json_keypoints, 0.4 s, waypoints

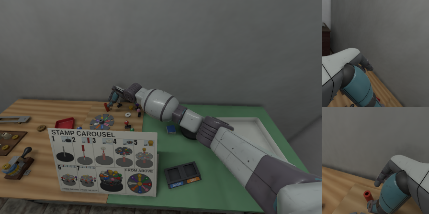R 876 166 88, 2 71 -71, 100 -3 0, 25, tips 21 27 153, 22 89 155, 8 55 93. L 536 504 559, 54 -55 -64, -69 -72 5, 83, tips 21 14 152, 22 -126 154, 8 -54 93. Base. Head -13 45. Camera 178 -18 677, 69 -16 -71, -22 -97 0
{"right": {"points": [873.6, 81.5, 172.5, 853.6, 167.0, 87.6, 898.7, 165.6, 87.5], "thumb": [21.5, 26.5, 152.9], "index": [22.3, 89.3, 154.6], "middle": [8.3, 54.7, 93.0]}, "left": {"points": [472.1, 570.4, 635.4, 500.8, 466.9, 561.1, 572.0, 541.5, 556.3], "thumb": [21.4, 13.7, 151.9], "index": [21.8, -125.5, 154.1], "middle": [8.2, -54.2, 93.5]}, "base": [0.0, 0.0, 0.000], "head": [-0.226, 0.786]}

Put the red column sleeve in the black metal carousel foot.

{"right": {"points": [873.1, 94.5, 159.3, 857.5, 180.3, 74.8, 895.7, 179.1, 75.1], "thumb": [21.5, 31.5, 152.9], "index": [22.3, 84.3, 154.6], "middle": [8.2, 54.7, 93.0]}, "left": {"points": [472.1, 570.6, 635.4, 500.7, 466.9, 561.2, 572.2, 541.8, 556.4], "thumb": [21.3, 13.5, 151.9], "index": [21.6, -129.5, 152.5], "middle": [8.2, -54.2, 93.3]}, "base": [0.0, 0.1, 0.000]}
